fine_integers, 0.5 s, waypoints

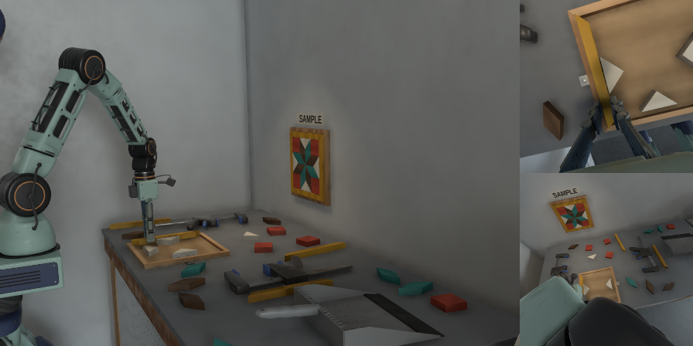R 389 236 38, 1 0 -100, 0 -100 0, 18. Base. Camera 12 -1453 472, 41 90 -14, 91 -42 -3
38880,23626,3758,-31403,-34,-217,1824,0,0,0

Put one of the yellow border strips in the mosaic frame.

38876,23640,3789,-31408,-36,-135,3324,-4,3,-1
